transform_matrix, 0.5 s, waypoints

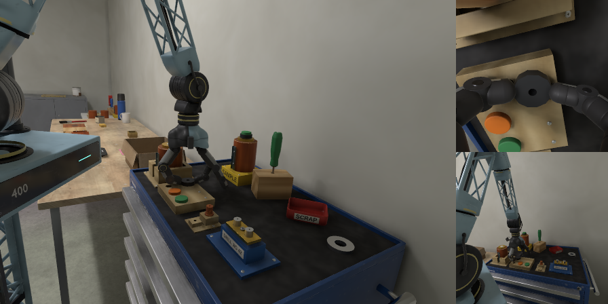R 417 258 30, 1 0 -100, 95 30 1, 34, tips 0 -29 158, 30 107 170, 0 28 159, -30 106 171. Camera 556 -480 339, -3 96 -27, 100 5 7
matrix: -0.302 0.953 0.015 0.417 0.953 0.302 0.003 0.258 -0.002 0.015 -1.000 0.030; gripper: 0.034; thumb: 0.000 -0.029 0.158; index: 0.030 0.107 0.170; middle: 0.000 0.028 0.159; ring: -0.030 0.106 0.171

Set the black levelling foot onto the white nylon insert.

matrix: -0.368 0.930 0.016 0.417 0.930 0.368 0.003 0.260 -0.003 0.016 -1.000 0.057; gripper: 0.019; thumb: 0.000 -0.022 0.155; index: 0.030 0.100 0.174; middle: 0.000 0.019 0.156; ring: -0.030 0.095 0.177
